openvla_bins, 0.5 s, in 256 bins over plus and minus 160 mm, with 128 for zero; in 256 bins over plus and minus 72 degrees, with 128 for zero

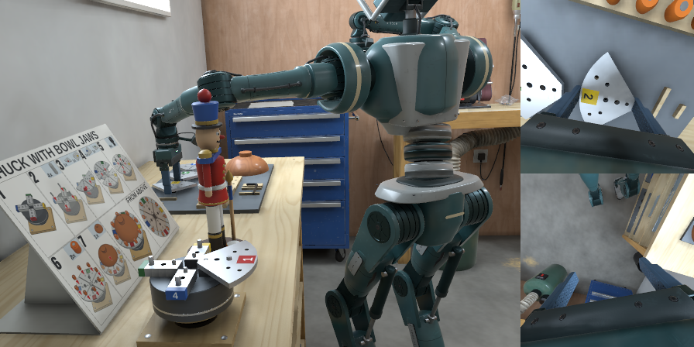R 358 -332 1601, 6 96 26, -91 16 -38, 110. L -267 36 1358, 6 96 26, -11 26 -96, 88. Base. Camera 403, -6 -96 -26

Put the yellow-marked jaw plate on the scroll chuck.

128 128 128 128 128 128 255 147 96 107 128 135 130 182 128 128 128
